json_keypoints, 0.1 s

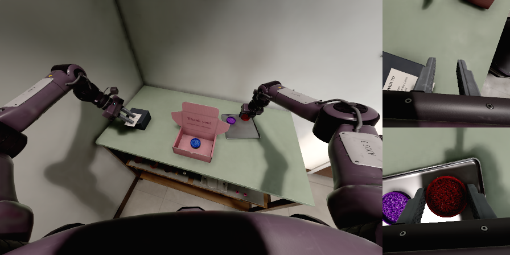R 688 -376 43, 34 -5 -94, -14 -99 0, 58. L 580 288 163, 0 -58 -82, -100 0 0, 30. Base. Head -2 52. Camera 133 -2 654, 61 -2 -79, -3 -100 0
{"right": {"points": [647.9, -370.6, 155.9, 693.8, -337.7, 43.1, 682.9, -415.1, 43.1]}, "left": {"points": [579.5, 357.0, 260.9, 554.8, 288.0, 162.7, 604.4, 287.9, 162.8]}, "base": [0.0, 0.0, 0.000], "head": [-0.034, 0.908]}

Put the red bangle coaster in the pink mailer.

{"right": {"points": [642.5, -370.7, 173.2, 687.9, -339.4, 60.4, 677.7, -413.0, 60.3]}, "left": {"points": [579.2, 356.9, 261.1, 554.5, 288.0, 162.8, 604.1, 287.9, 163.0]}, "base": [-0.1, 0.1, 0.000]}
